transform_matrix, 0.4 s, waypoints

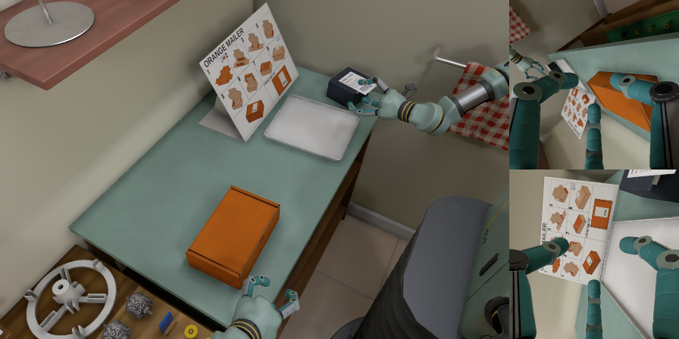R 481 -514 158, 93 -29 -24, -15 31 -94, 67, tips 0 -41 146, 36 20 147, -36 21 147. L 404 180 159, 4 -79 -62, -3 62 -79, 43, tips 0 30 146, 25 -15 146, -26 -15 147. Base. Camera 277 467 933, 33 -55 -76, -86 -51 -1
right matrix: -0.349 -0.149 0.925 0.481 -0.904 0.312 -0.290 -0.514 -0.246 -0.938 -0.243 0.158; gripper: 0.067; thumb: 0.000 -0.041 0.146; index: 0.036 0.020 0.147; middle: -0.036 0.021 0.147
left matrix: -0.999 -0.035 0.036 0.404 -0.050 0.616 -0.786 0.180 0.005 -0.787 -0.617 0.159; gripper: 0.043; thumb: 0.000 0.030 0.146; index: 0.025 -0.015 0.146; middle: -0.026 -0.015 0.147
base: 0.000 0.000 0.000

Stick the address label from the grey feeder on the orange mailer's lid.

right matrix: -0.557 -0.199 0.806 0.423 -0.828 0.053 -0.558 -0.602 0.068 -0.978 -0.195 0.176; gripper: 0.066; index: 0.036 0.020 0.146
left matrix: -0.999 -0.034 0.036 0.404 -0.050 0.615 -0.787 0.180 0.005 -0.788 -0.616 0.159; index: 0.025 -0.015 0.147
